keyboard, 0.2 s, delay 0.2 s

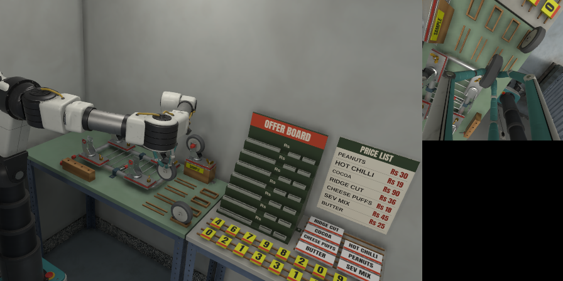R -92 798 1298, 1 100 0, -49 1 -87, 21, tips 0 -24 199, 9 10 197, -10 10 197. Base. Camera 981, 6 45 89, 99 -13 0

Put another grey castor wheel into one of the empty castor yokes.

> a45 r15 w28 x15 index 1 -2 0 middle -1 0 0
